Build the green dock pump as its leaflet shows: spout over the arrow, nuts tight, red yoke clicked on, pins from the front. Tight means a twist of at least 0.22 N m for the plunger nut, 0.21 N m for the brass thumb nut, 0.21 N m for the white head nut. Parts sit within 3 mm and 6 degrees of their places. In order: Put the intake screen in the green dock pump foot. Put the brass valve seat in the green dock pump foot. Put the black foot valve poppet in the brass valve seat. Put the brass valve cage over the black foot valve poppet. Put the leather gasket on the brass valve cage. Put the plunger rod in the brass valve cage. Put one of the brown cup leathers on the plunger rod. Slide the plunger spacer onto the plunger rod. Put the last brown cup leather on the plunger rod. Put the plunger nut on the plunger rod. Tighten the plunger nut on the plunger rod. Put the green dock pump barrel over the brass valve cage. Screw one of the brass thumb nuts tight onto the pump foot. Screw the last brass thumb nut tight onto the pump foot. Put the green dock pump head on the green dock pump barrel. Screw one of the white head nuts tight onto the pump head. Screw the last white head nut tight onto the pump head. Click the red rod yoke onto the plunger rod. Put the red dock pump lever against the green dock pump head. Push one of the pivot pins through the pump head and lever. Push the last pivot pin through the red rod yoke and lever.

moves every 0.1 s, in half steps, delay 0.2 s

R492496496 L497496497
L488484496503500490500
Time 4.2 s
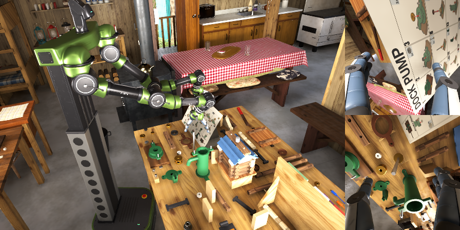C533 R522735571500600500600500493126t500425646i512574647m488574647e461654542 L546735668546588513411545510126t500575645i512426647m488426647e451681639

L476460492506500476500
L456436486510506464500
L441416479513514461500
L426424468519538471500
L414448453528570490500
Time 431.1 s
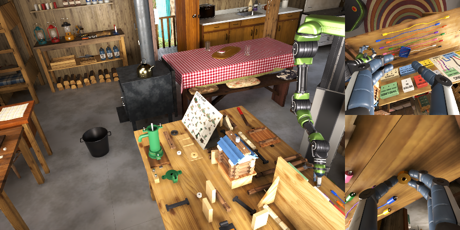C533 R695791494513599495538500593020t500483645i512522646m488518646e701718598 L732702450480596480501479402040t500529645i512472646m488472646e768719527

R477406517506506498500t500504499m500494498 L596594483524448489500
R449390536513516495500 L611608482525442486500
R423384556519524493500i500498500 L617614482524440485500
R399382574521528492500 L618616484522440485500
R389384586519530493500 L616612485519442487500
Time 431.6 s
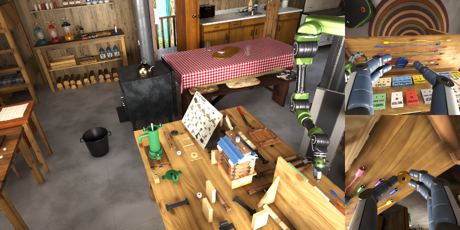C533 R690776497514599497542496591021t500482645i512522646m488518646e699719601 L748718447490599488529492405046t500532645i512469646m488469646e773721531

R385386592515532494500m500495499 L606604486515446488500
R383390597513532495500t500504499 L596592488512452491500
R382394602509534497500t500503499i500499500m500496499 L580578491509460495500
R383398603507534497500 L566564495506468498500
R382402606504534500500m500497499 L544542497502478499500
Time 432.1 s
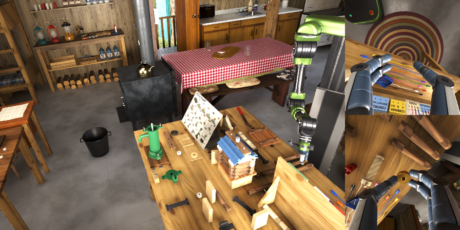C533 R671756512518598503557486581021t500482645i512522646m488518647e695720604 L767737444499600498559499419046t500532645i512469646m488469646e777722533

R381404610503536501500t500502499i500499500
R382408612501536504500
R381410615500538506500
R381412615498538507500t500503499m500496498
R381414617497540510500m500495498
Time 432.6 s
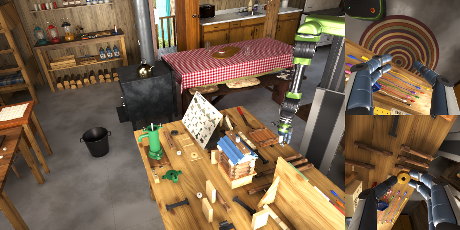C533 R648737532520598501574485565022t500481645i512522647m488518647e689720608 L775745444499600500570500429046t500532645i512469646m488469646e779722534

R382414619495540510500t500504499i500498499
R385416620495542510500t500505499
R385416620495542510500i500497499m500495499
R388418618496542512500t500506498m500494498
R398422611496538512500t500505498
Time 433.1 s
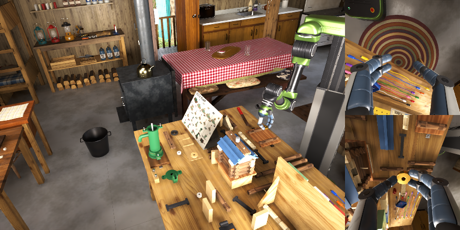C533 R625721553514599493589490544021t500482645i512522646m488518646e681719610 L775745444500600500570500429046t500532645i512469646m488469646e779722534

R409428598495534510500
R424440582496530508500t500504499m500495499
R442450567496524508500
R463466544
hold
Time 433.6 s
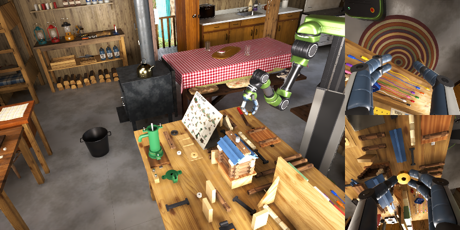C533 R605707574505599487598498521021t500482645i512522646m488518646e669715612 L775745444500600500570500429046t500532645i512469646m488469646e779722534

R495490508501504502500
Rt500504499i500499500
Rt500503499m500496499
hold
hold
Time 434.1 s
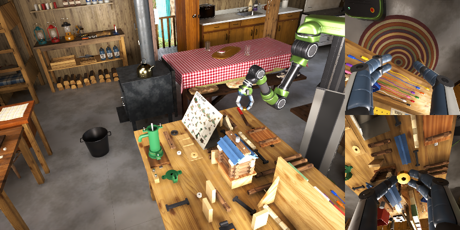C533 R599702579502599486599500514021t500482645i512522646m488518647e665714613 L775745444500600500570500429046t500532645i512469646m488469646e779722534

hold
Rt500502500m500497499 L504502499
R504498500i500499500 L506502498
hold
Rt500502499
Ri500501500
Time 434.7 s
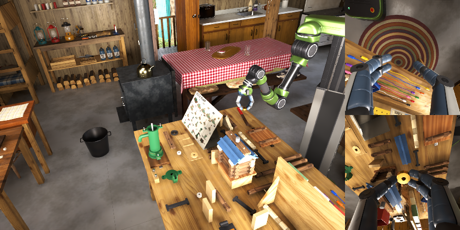C533 R599702579502599486599500514022t500481646i512522647m488518647e665714613 L775745443500600500570500429046t500532645i512469646m488469646e779722534

Rt500501499m500498499
hold
Rt500502499i500498499m500497499
Rt500505499i500496499m500495499 B500500498
Rt500506498i500495498m500494498 B499500491
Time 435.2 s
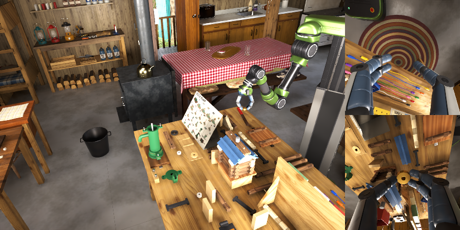C533 R600702579502599486599500514023t500481645i512523647m488518647e665714613 L776745443500600500570500429046t500532645i512469646m488469646e779722534

Rt500507498i500495499 B497500482
Rt500506498 B496500471
Rt500505499 L503500501 B496500462
Ri500497499m500496499 B495500453
Rt500504499 B493500445
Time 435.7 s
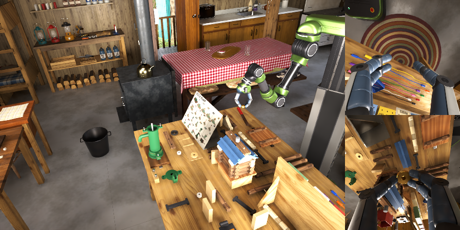C533 R599702590501599486600500508020t500482645i512522646m488517646e666714618 L767745443500600500566500424046t500532645i512469646m488469646e776722534

Rm500497499 B492501437
Rt500503499i500498499 B492501430
Ri500498500m500498499 B491501425
Rt500502499 B490501421
B490501418
